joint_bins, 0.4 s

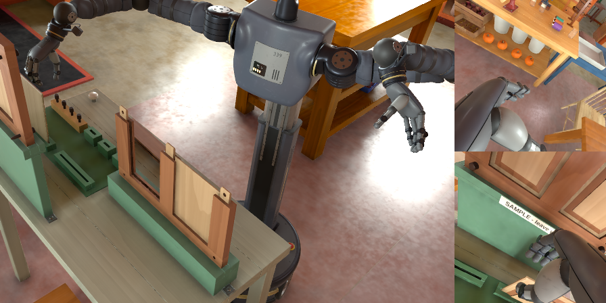R joints 93 91 -89 83 91 -54 10, 507 -609 306, 8 11 -99, 96 -27 5, 43, tips 15 18 124, 21 76 126, 4 76 125, -13 76 122, -27 78 109. L joints 54 111 -18 137 75 -97 161, 374 471 515, 84 5 -54, 25 -92 31, 96, tips 15 12 123, 21 -106 124, 4 -106 125, -13 -107 122, -28 -104 102. Torso joints 837. Base. Camera 1399 510 1194, -69 -33 -65, -51 86 10

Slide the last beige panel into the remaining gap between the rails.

113 117 124 64 175 138 58 113 128 128 128 128 128 128 128 128 128 128 128 128 128 128 128 128 128 128 128 128 128 128 255 128 128 128 128 128 128 128 128 128 128 128 128 128 128 128 128 128 128 128
